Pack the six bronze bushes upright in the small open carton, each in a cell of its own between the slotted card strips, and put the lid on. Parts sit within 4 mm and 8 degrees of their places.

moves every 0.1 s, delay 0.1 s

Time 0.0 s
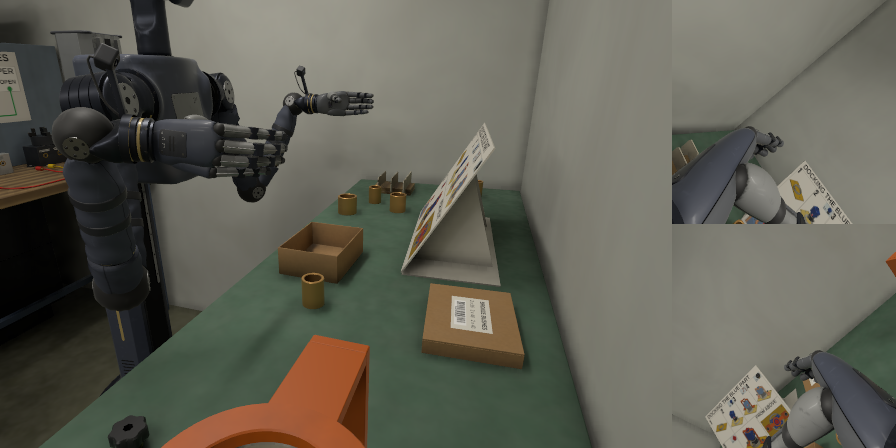C520 R467523407567510574574505433096t515488623i521606624m504606625r487607622l472604602e401591417 L512519576555499417417503445096t515512623i521394624m504394625r487393622l472396602e427590584

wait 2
Li501500500r500511501l500502501
Li502500500m501500500r500542494l502524507
Lm502500500r502564467l506554496
Li502500500r503552448l507562468
Lr502524454l504539454
Lr501504475l502512462
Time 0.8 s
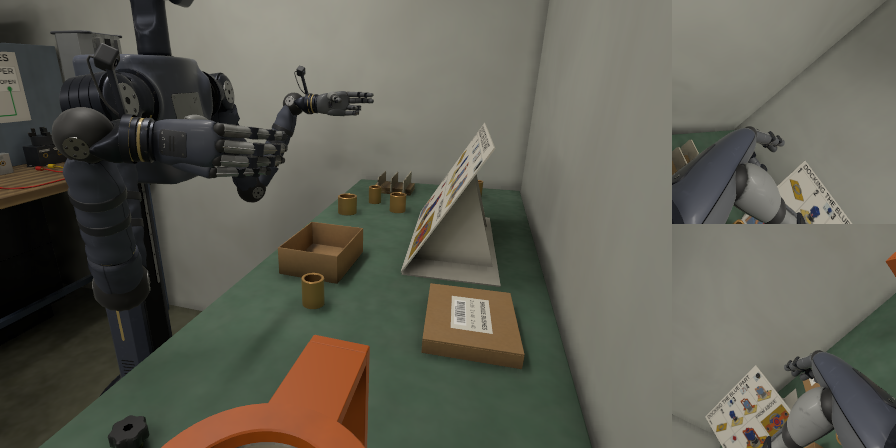C520 R467523407567510574574505433096t515488623i521606624m504606625r487607622l472604602e401591417 L512519576555499417417503445096t515512623i523395624m506394625r490459582l478458588e427590584

hold
Lt500499500i500501500m500501500r500500496l501500495
L504504502503502501500t500491501i500512501m500509500r500500498l500500498
L511511505507506503500t500489501i500515501m500512500
L517517508511509505500t500485501i500513500m500512500l500500499
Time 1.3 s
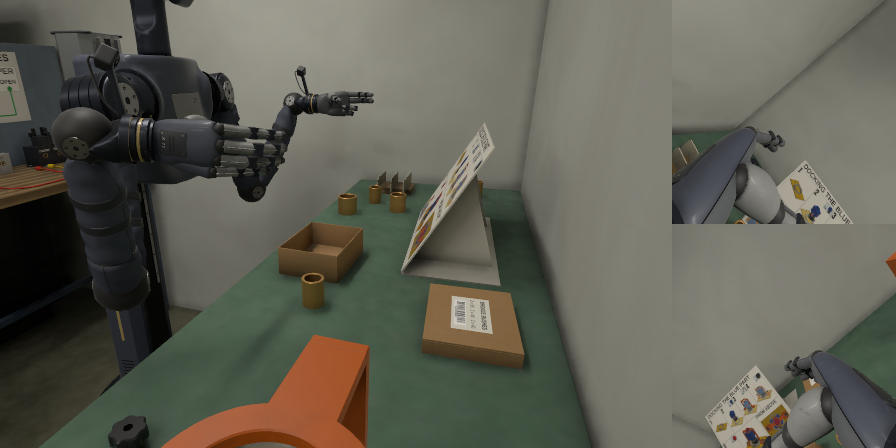C520 R467523407567510574574505433096t515488623i521606624m504606625r487607622l472604602e401591417 L513521576553503415415504447092t515507624i524402625m506399625r490460566l479461560e428589587

L521521510514510505500t500487500i500511500m500512500
L522522510515510505500t500487500i500512500m500512500
L522522509514510506500t500486500i500513500m500512500
L522521509514510506500t500487500i500512500m501512500
L522521509515510505500t500489500i500512500m501512500
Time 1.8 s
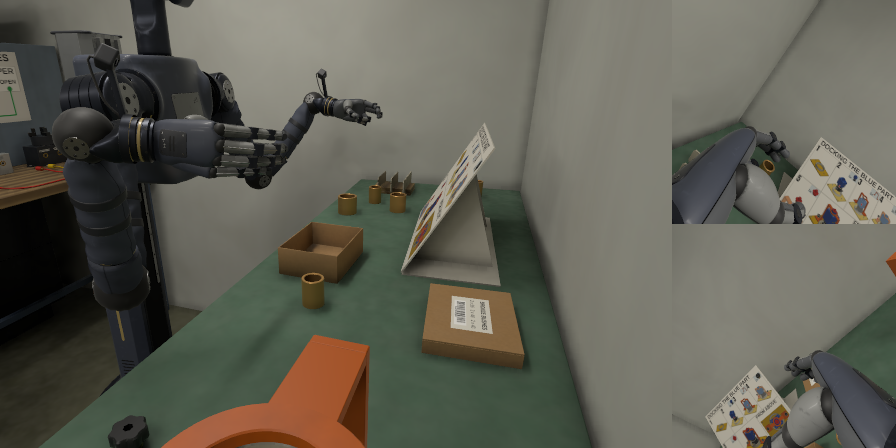C520 R467523407567510574574505433096t515488623i521606624m504606625r487607622l472604602e401591417 L524534581534530411406506466052t515487624i524422625m506418625r490460566l478461560e433579602

L522522509515510504500t500491500i500511500m500512500
L522522509515510504500t500491500i500505500m500511500
L522522508516510503500t500498500i500503500m500505500
L522522508516510503500t500497500i500501500m500503500
L522522508516510502500t500498499i500503499m500502499
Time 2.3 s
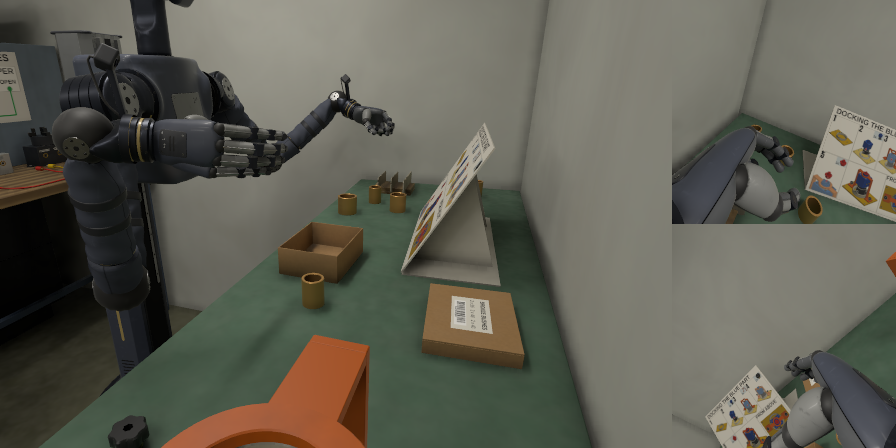C520 R467523407567510574574505433096t515488623i521606624m504606625r487607622l472604602e401591417 L535545586515554417401506486027t515475624i524433625m506433625r490460566l478461560e440570609

L521522508516510501500t501490498i499506499m500506498r500499498l500500498
L521523507515510500500t500497500i500502500m500502500r500499500l501500500
L522523507515510499500t501492498i499504499m500504499r500499498l501500498
L522522507516510499500t499503501i500497501m500497501r500500501l500500501
L521522507516510499500l500500501
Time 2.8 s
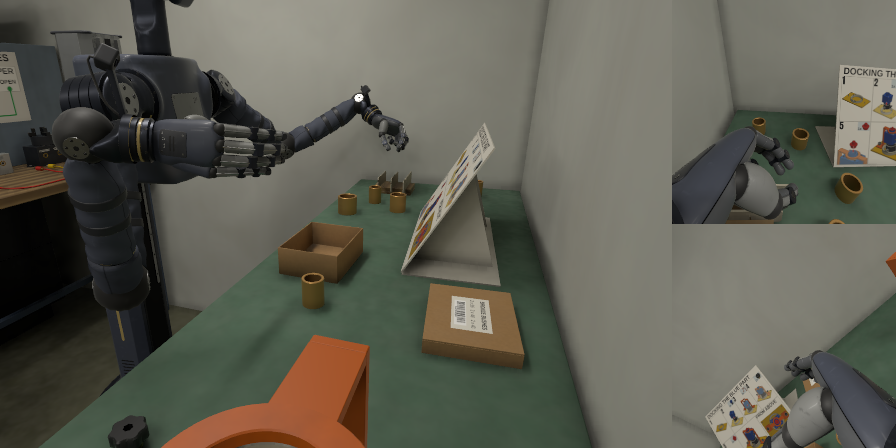C520 R467523407567510574574505433096t515488623i521606624m504606625r487607622l472604602e401591417 L546559591498576435400505508017t516469624i523438625m506437625r490459565l479461559e452559611

L520522507516510499500
L520523506516510498500
L519522505514509498500t500501500
L515519504511508499500
L509512503507505499500
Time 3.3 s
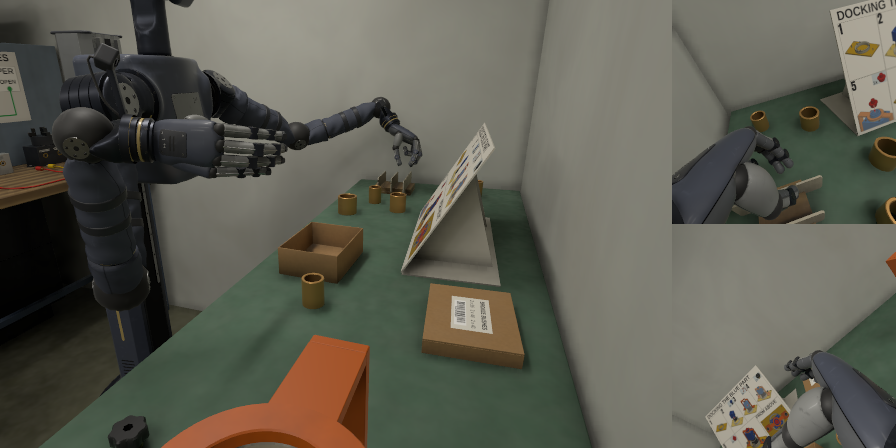C520 R467523407567510574574505433096t515488623i521606624m504606625r487607622l472604602e401591417 L557572595490592461404501528022t515471624i523435626m506434625r490460566l479461560e465550606

L503505501
L500501501
hold
hold
L500505500
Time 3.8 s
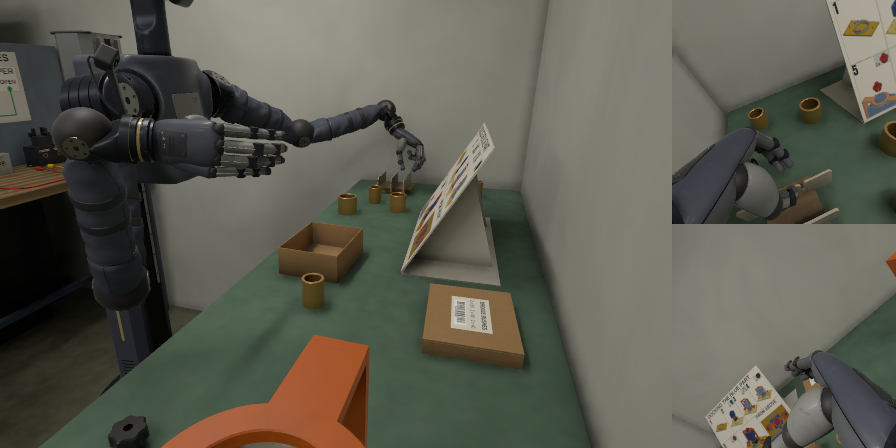C520 R467523407567510574574505433096t515488623i521606624m504606625r487607622l472604602e401591417 L559576597489594467405500533022t515472624i523435626m506434625r490460566l479461560e468548605

L500513502i500502499
L500516502t500498500m500501500
L500514501t501494499i500504499m500503499r500500499l500500498
L499513500t500499500i501500500m500501500r500501500l501500500
L499512500t500495499i500502500m500502499r500500499l500500499
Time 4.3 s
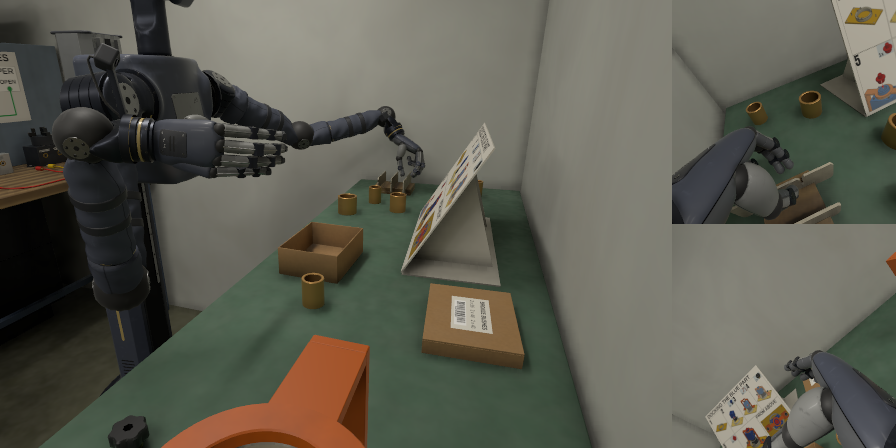C520 R467523407567510574574505433096t515488623i521606624m504606625r487607622l472604602e401591417 L559582597489594467405500533019t515470624i523437625m506435625r490460566l479461559e467550604

L500508500t500503501i500498501m500499501r500500501l500500501
Lt500498500i500501500m500501500r500499500
Lt501494498i500503499m500503499r500500498l500499498
L500500500t500496500i500505500m500504500r500500501l501500500
Lm500504501r500500501
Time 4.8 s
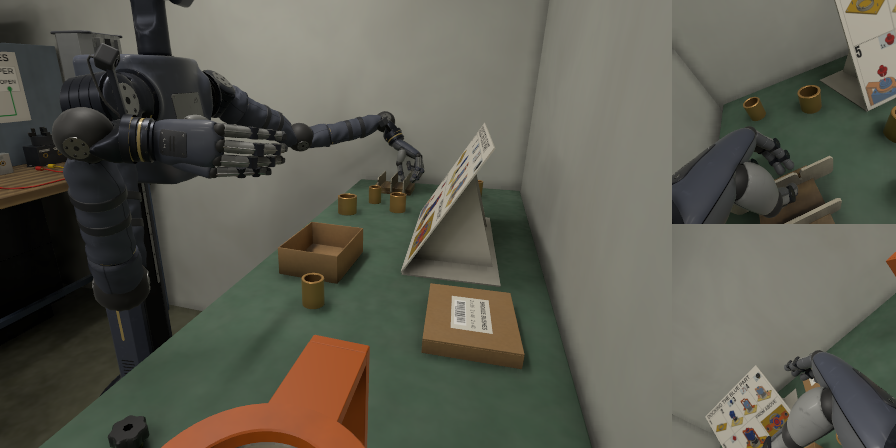C520 R467523407567510574574505433096t515488623i521606624m504606625r487607622l472604602e401591417 L559585597489594467405500533011t516465623i524439625m506438624r490460565l478460558e467551603

Lm500503501
Lt500498501i500504500m500505500l500500501
Lt500497500i500505500m500505500
Lt500496500i500505500m500505500
Lt500495500i500505500m500505500
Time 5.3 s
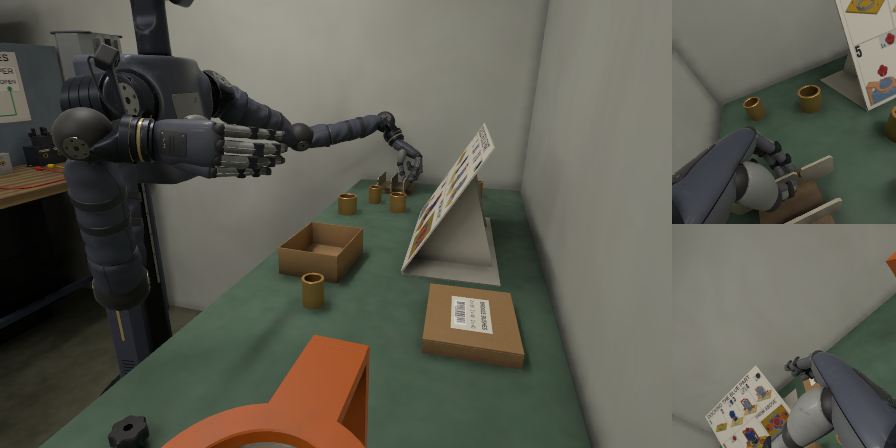C520 R467523407567510574574505433096t515488623i521606624m504606625r487607622l472604602e401591417 L559586597489594467405500533004t515463624i524444625m507444625r490459566l479461560e467551603

Lt500498500i500504500m500505500
Lt500497499i499502499m500501499r500500499l500500499
Lt501492497i499503498m499502498r500500497l500500498
Lt501488495i499504497m499503497l501500497
Lr500500497
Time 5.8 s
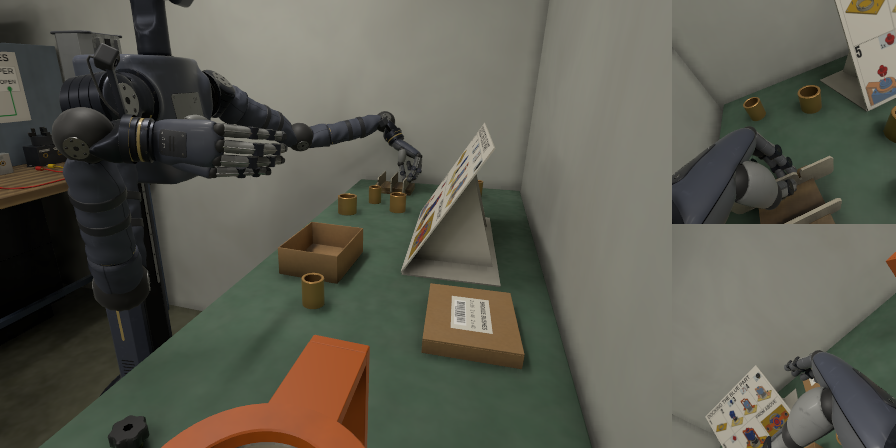C520 R467523407567510574574505433096t515488623i521606624m504606625r487607622l472604602e401591417 L559586597489594467405500533000t515461624i524447625m506447625r490459564l479461559e467551603

Lt501489496i498506498m500505498r500500497l501499497
Lt501490497r500500497
Lr500500497l500500498
L500496500r500500497l500500498
L500480500
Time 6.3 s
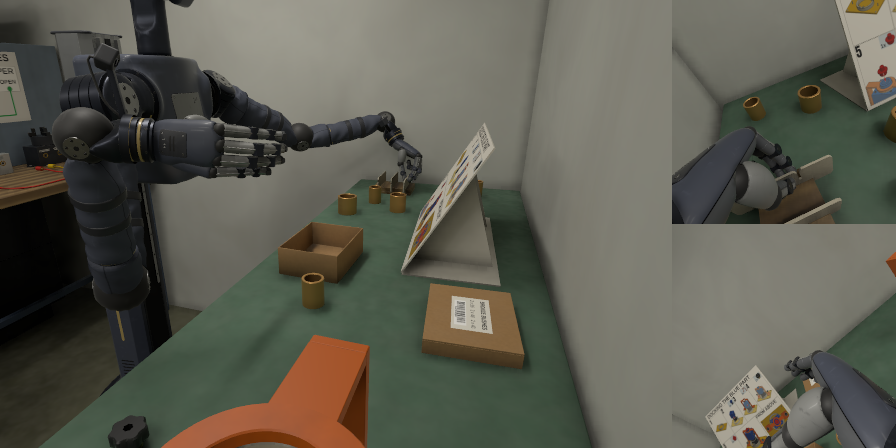C520 R467523407567510574574505433096t515488623i521606624m504606625r487607622l472604602e401591417 L559586597489594467405500533000t515461624i523447625m506447625r490460561l479460555e467551603

L498464497i499506498r500499497l500499498
L493458486
L487463473
L481476462r499499499l500499498
L478488454
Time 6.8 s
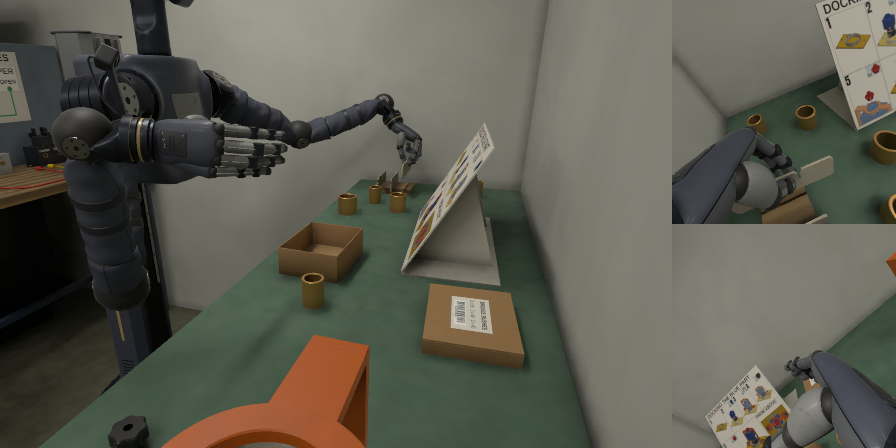C520 R467523407567510574574505433096t515488623i521606624m504606625r487607622l472604602e401591417 L555567589489594468405500532000t515461624i523447625m506447625r490459557l479459552e464552606

L476495451
L476497450r500499499
L476497450
L476496450500501500500
L476497450
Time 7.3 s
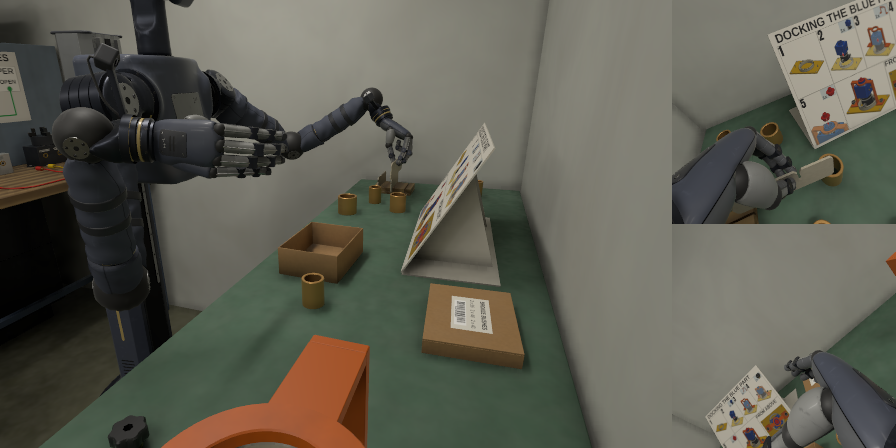C520 R467523407567510574574505433096t515488623i521606624m504606625r487607622l472604602e401591417 L542565562489594468405500532000t515461624i523447625m506447625r490457556l478458551e459561604

L477498451
L477498450
L476498450
L476498451499501501500
L477499451
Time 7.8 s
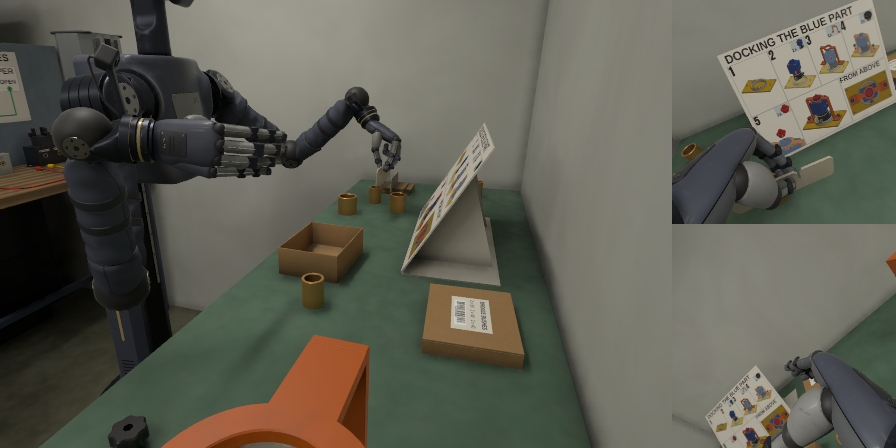C520 R467523407567510574574505433096t515488623i521606624m504606625r487607622l472604602e401591417 L529563534489594468406500533000t515461624i523447625m506447625r490457556l478458551e460566596

L477500450500501500500
L476500450
L476501451e508510468
L476502451
L476502450
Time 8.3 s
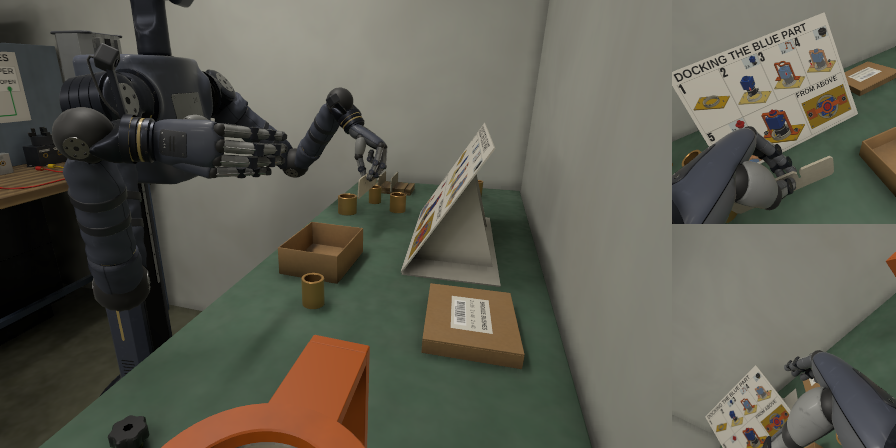C520 R467523407567510574574505433096t515488623i521606624m504606625r487607622l472604602e401591417 L517564509489594468406500534000t515461624i523447625m506447625r490457556l478458551e464570584

L477502451500501500500
L476503451
L476503451
L476503450e511492472
L476503450e519481480
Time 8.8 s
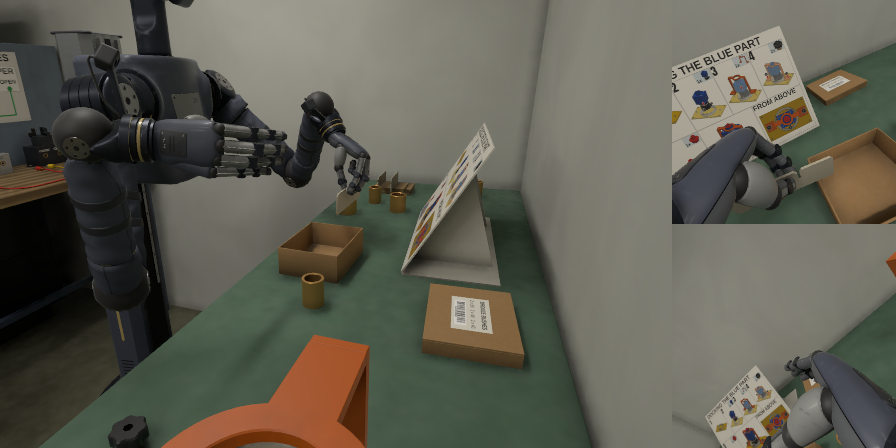C520 R467523407567510574574505433096t515488623i521606624m504606625r487607622l472604602e401591417 L504565482488594468406500535000t515461624i523447625m506447625r490457556l478458551e467573563

L477504451e521477480
L478506454499501501500e518478478
L483510465e508489480
L488512477e499500485
L494508489500500500500
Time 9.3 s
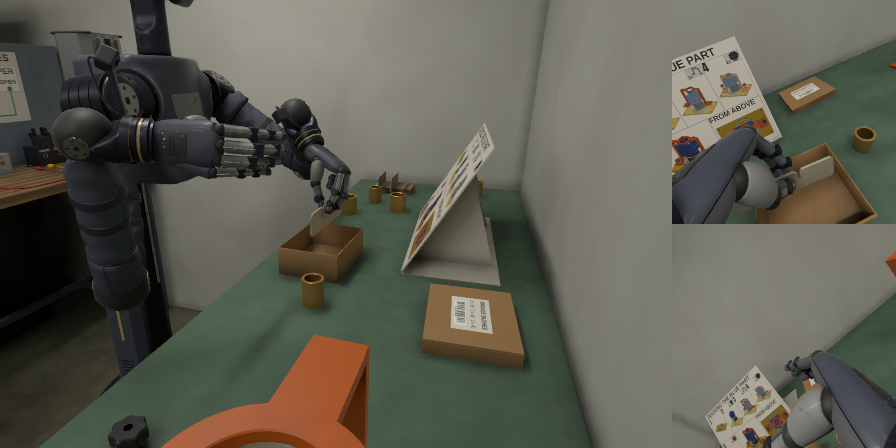C520 R467523407567510574574505433096t515488623i521606624m504606625r487607622l472604602e401591417 L492568456488594468406500535000t515461624i523447625m506447625r490457556l478458551e476564551

hold
hold
hold
L500500500499500499500
L499502500498499496500
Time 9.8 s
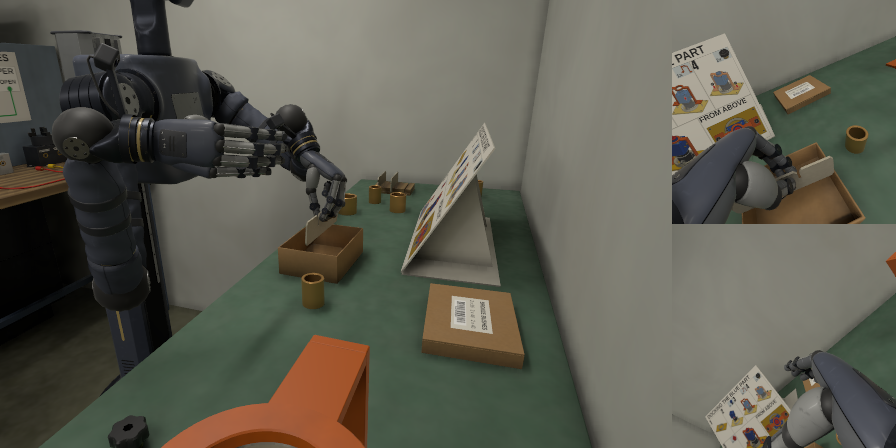C520 R467523407567510574574505433096t515488623i521606624m504606625r487607622l472604602e401591417 L491570454488594468406500535000t515461624i523447625m506447625r490457556l478458551e475564549

L498504500497497494500
L498505501497498496500
L499506501
L500506500
L501506500
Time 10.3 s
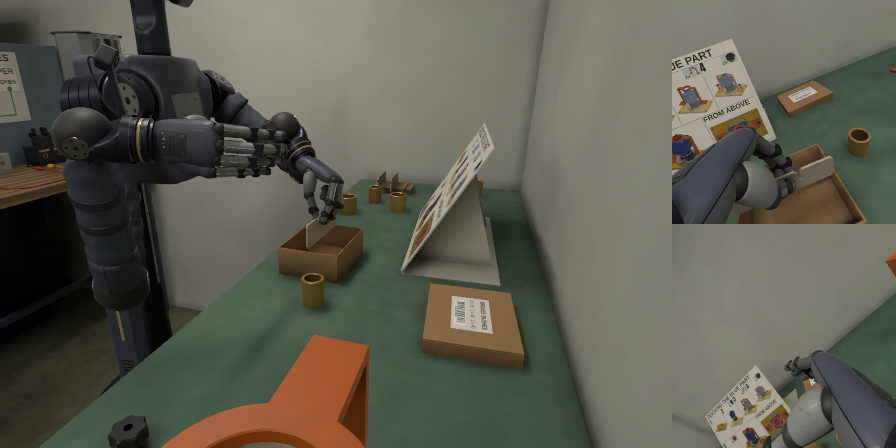C520 R467523407567510574574505433096t515488623i521606624m504606625r487607622l472604602e401591417 L490573454495593464406507533000t515461624i523447625m506447625r490457556l478458551e474567551

L500506500
L500505500
L500505500500499499500
L500506500
L500506500500500500500
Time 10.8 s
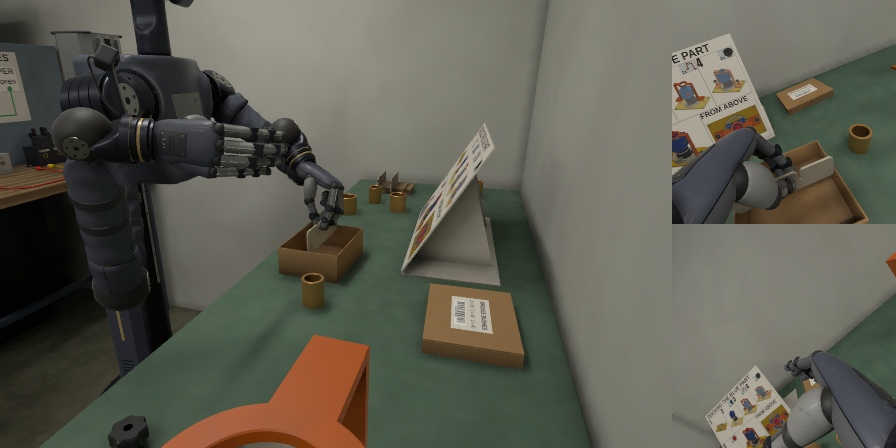C520 R467523407567510574574505433096t515488623i521606624m504606625r487607622l472604602e401591417 L490576453495593464406508532000t515461624i523447625m506447625r490457556l478458551e472569552

L500505500t500489496
L500505500
L500506500
L500506500
L500505501
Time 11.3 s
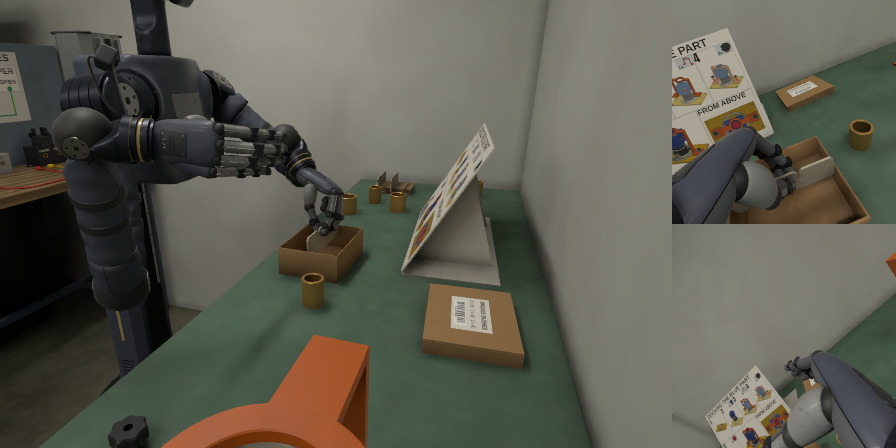C520 R467523407567510574574505433096t515488623i521606624m504606625r487607622l472604602e401591417 L490579453495593465406507532000t515461624i523447625m506447625r490457556l478458551e471570553

L500505501
L500505500
L500505500
L500506500
L500506500
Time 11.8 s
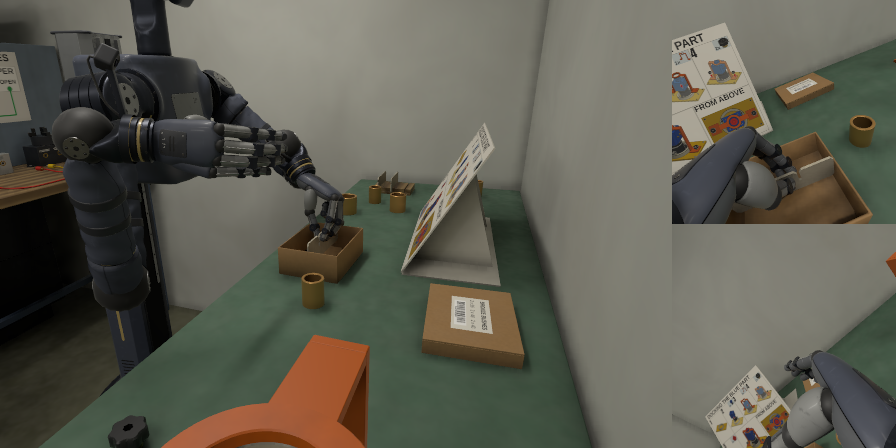C520 R467523407567510574574505433096t515488623i521606624m504606625r487607622l472604602e401591417 L490582453495593464406507532000t515461624i523447625m506447625r490457556l478458551e470571554

L500505500
L500505500
L500506500
L500506500
L500505500
